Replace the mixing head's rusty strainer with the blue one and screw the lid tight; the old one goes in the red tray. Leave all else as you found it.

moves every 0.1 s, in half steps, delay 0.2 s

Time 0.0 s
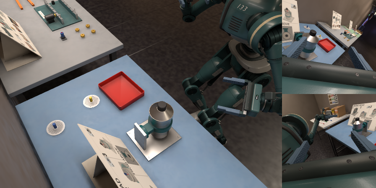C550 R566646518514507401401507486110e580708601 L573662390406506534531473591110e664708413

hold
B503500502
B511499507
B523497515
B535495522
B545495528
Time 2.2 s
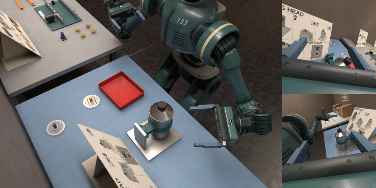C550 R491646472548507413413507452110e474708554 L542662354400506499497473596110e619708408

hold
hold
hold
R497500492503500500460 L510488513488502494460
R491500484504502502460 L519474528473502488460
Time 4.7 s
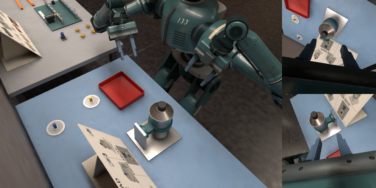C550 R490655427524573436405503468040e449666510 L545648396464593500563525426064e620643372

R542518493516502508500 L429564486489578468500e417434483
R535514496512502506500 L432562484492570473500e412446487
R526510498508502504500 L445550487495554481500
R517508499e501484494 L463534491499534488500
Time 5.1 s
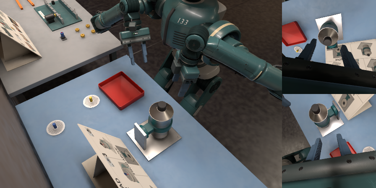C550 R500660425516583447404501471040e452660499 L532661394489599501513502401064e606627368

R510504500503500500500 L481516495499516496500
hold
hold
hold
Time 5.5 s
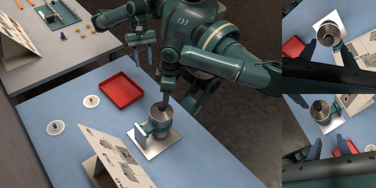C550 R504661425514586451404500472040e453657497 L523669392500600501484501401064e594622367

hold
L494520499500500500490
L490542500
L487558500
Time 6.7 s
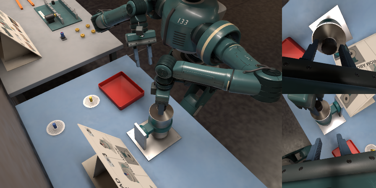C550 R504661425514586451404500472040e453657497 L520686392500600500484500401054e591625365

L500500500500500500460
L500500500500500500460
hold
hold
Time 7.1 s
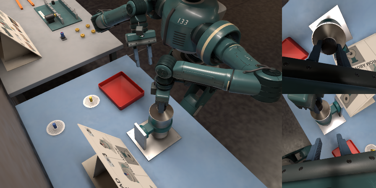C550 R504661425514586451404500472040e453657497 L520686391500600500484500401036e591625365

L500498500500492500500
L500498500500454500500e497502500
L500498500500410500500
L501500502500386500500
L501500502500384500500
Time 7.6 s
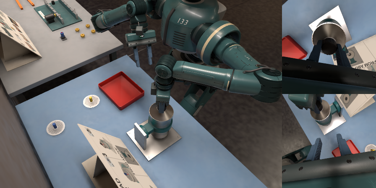C550 R504661425514586451404500472040e453657497 L520686391500600500496500400036e591625365

L500500503500384500500e501494502
L500500503500384500500
L500500503500384500500
L500500503500384500500e500490503
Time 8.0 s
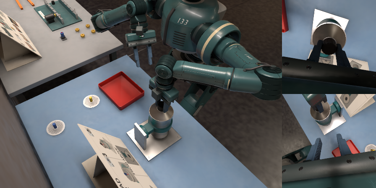C550 R504661425514586451404500472040e453657497 L520686391500600500571500430035e591623366

L500500503500386500500
L498500504500386500500
L498500504500386500500e498490504
R498500501 L498500504500386500500
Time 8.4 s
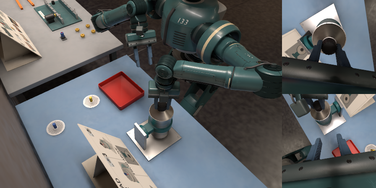C550 R504661425514586451404500472040e453657497 L521686391500600500600500506035e591621366

L498500504500386500500
L495500504500384500500e498486504
L495500504498386501500
L495500504498386501500
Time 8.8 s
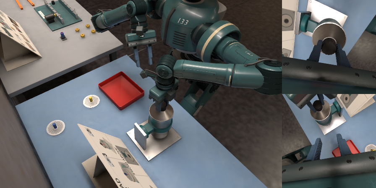C550 R504661425514586451404500472040e453657497 L521686391500600500563500578035e591618368

L495500504498386501500e499486506
L497500502500386503500
L496500501498386501500
L496500501498386501500
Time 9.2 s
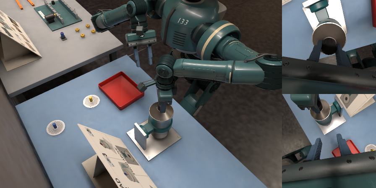C550 R504661425514586451404500472040e453657497 L521686391501600500484500599035e591616369

L496500501498384501500e494480509
L496500501498386501500
L497500502500386500500
L497500502500386500500
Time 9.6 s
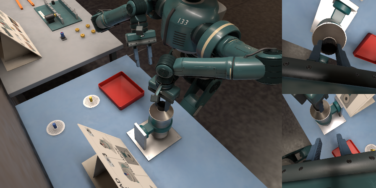C550 R504661425514586451404500472040e453657497 L521685391500600500417500555035e591612371

L498500501500384500500e492476513
L498500501500386500500
L498500501500386500500
L500500503499394498500e491474517
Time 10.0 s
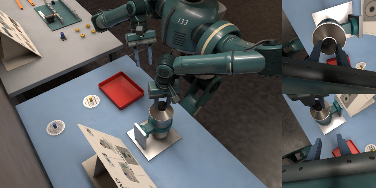C550 R504661425514586451404500472040e453657497 L521685391500600500403500475035e590607373

L500500503499432498500
L500500503500474500500
hold
L500500503500500500500
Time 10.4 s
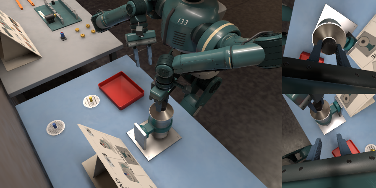C550 R504661425514586451404500472040e453657497 L520685391500600500442500419035e588602376

hold
L500500503500500500510
hold
hold
hold
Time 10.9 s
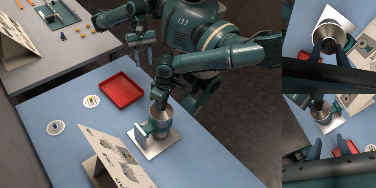C550 R504661425514586451404500472040e453657497 L520685391500600500444500417039e588602377

L500500500500508500500
L500500500500548500500
L500500500500590500500
L500502497500610500500
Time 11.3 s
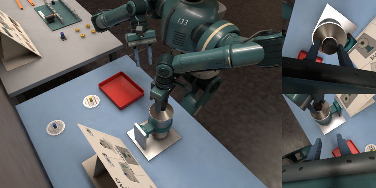C550 R504661425514586451404500472040e453657497 L520685392500600500443500418045e588602377

L500500497500612500500e508532481
L502500499500614500500
L500500500500614500500
L499500498500616500500
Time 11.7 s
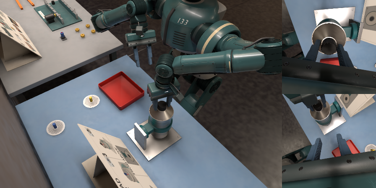C550 R504661425514586451404500472040e453657497 L520685391500600500403500477045e590607373

L499500498500616500500e505524486
L500500500500616500500
L502500499500614500500
L500500500500614500500e503520490
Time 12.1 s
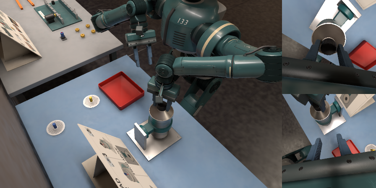C550 R504661425514586451404500472040e453657497 L520685391500600500417500556045e590612371

L500500500500614500500
L499500498500616500500
L500500500500614500500e500520493
L500500500500616500500
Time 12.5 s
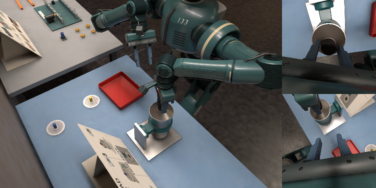C550 R504661425514586451404500472040e453657497 L520685391500600500486500599045e591616369

L502502499500614500500
L500500497500614500500
L500500500500614500500e496516495
L500500500499616498500
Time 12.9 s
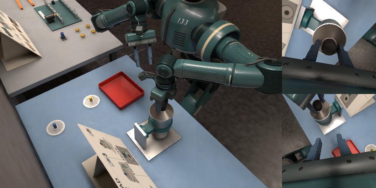C550 R504661425514586451404500472040e453657497 L520685391499600500564500577045e592619367

L500500500499614498500
L500498500500614500500
L500500500502608499500e501514494
L502500499502570499500
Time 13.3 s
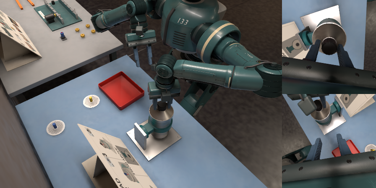C550 R504661425514586451404500472040e453657497 L520685391500600500600500504045e591621367

L499500498
hold
L500500500500500500460
L500500500500500500460
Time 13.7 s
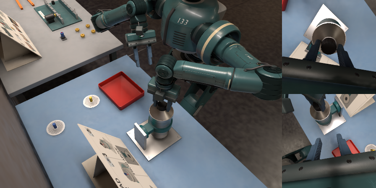C550 R504661425514586451404500472040e453657497 L521685391500600501589500454045e591623366

L500500500500500500460
L500500500500500500464
L500500500500492500500
L500500500500454500500
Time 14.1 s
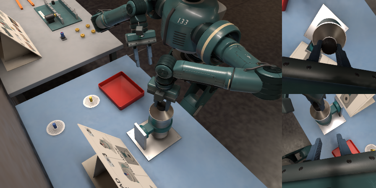C550 R504661425514586451404500472040e453657497 L520685391500600501589500454035e591623366

L500500500500412500500
L500500500500390500500e498492504
L498500501500386500500
L498500501500384500500
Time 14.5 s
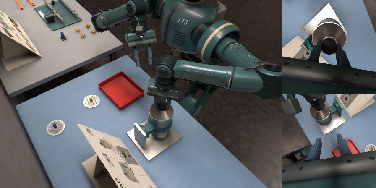C550 R504661425514586451404500472040e453657497 L521685391500600501599500485035e592622366

L498500501500384500500e496488505
L498500501500386500500
L497500500500386500500
L496500501500386500500e496486505
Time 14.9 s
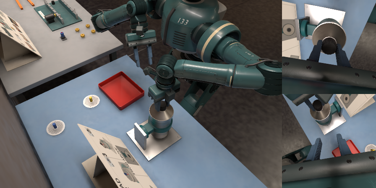C550 R504661425514586451404500472040e453657497 L521685391500600501578500563035e592620367

L494500499500384500500
L494500499500384500500
L496500498500384500500e499486506
L496500498498386501500
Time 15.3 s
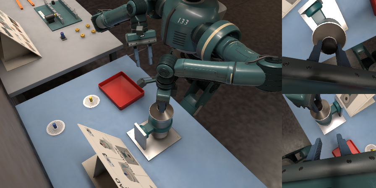C550 R504661425514586451404500472040e453657497 L521685391500600500506500600035e592617368

L495500496498386501500
L495500496498384501500e494480509
L496500495500384500500
L496500495499384498500
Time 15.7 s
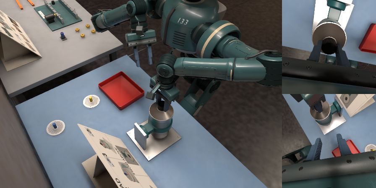C550 R504661425514586451404500472040e453657497 L521685392500600500430500572035e591613370

L496500495499384498500e494478512
L499500496497386500500
L499500496499386498500
L499500496499384498500
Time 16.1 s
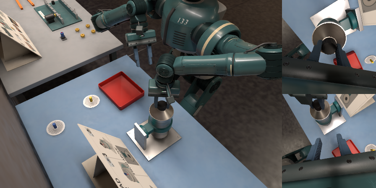C550 R504661425514586451404500472040e453657497 L521685392500600501400500496035e590609372

L500502497499392498500e492474516
L500502497499430498500
hold
hold
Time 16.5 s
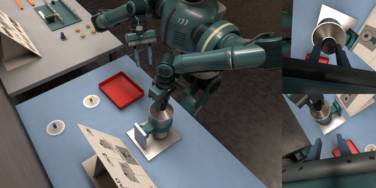C550 R504661425514586451404500472040e453657497 L520685391500600500435500424035e589603376

hold
L503502498499500498510
hold
hold
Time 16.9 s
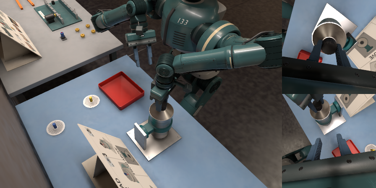C550 R504661425514586451404500472040e453657497 L520685391500600500444500417035e589603376

hold
L498500501500526500500
L499500498500570500500
L499500498500602500500
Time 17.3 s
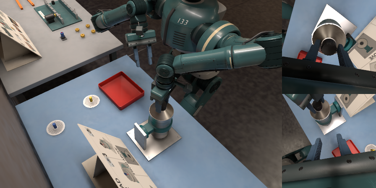C550 R504661425514586451404500472040e453657497 L521685391500600500444500417045e589602376

L500500500500612500500e507530480
L500500500500616500500
L500500500500616500500
L500500500500614500500e503524488
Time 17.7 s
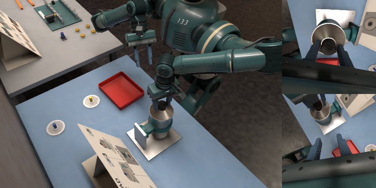C550 R504661425514586451404500472040e453657497 L520685391500600500406500466045e590607373

L500500500500614500500
L500500500500616500500
L499500498500616500500e503522490
L500500500500614500500
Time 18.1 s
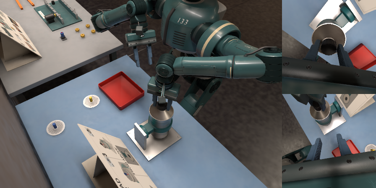C550 R504661425514586451404500472040e453657497 L520685391500600500412500547045e591612371

L500500500500614500500
L500498500500616500500e501516492
L500500500500614500500
L500502500500590500500
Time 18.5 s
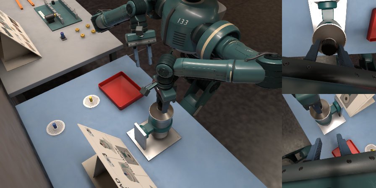C550 R504661425514586451404500472040e453657497 L520685391499600500476500597045e591615369

L500500500500546500500
hold
hold
L500500500500500500460
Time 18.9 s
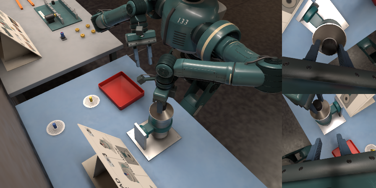C550 R504661425514586451404500472040e453657497 L520685391500600500537500593045e591618368

L500500500500500500460
L500500500500500500460
L500500500500500500463
hold
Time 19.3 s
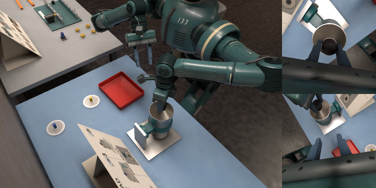C550 R504661425514586451404500472040e453657497 L520685391500600500537500593035e592618368

hold
L500500497500474500500
L500500497500430500500e500496503
L500500497500396500500
L499500498500386500500
